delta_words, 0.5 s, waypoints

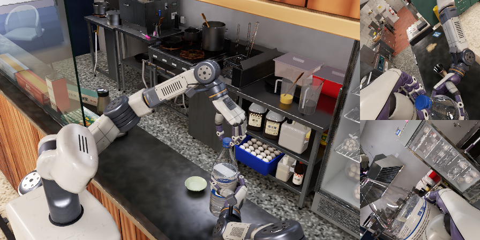R 150 779 904, -44 0 90, 90 0 44, 76, tips 15 3 124, 21 94 126, 4 94 126, -13 95 121, -28 95 107. L 150 623 903, -1 100 0, -74 -1 68, 23, tips 15 -27 124, 21 -66 126, 4 -65 125, -12 -59 122, -28 -61 109. Base. Camera 925, 0 52 85, 100 0 0

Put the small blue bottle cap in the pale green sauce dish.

R right 0 tipaway 0 close 15t500537495i500480501m501488500r500494501l499499500 L up 1 tipaway 1 ccw 56 close 15t504469488i498520493m501510496r500499500l500499500 B500500500
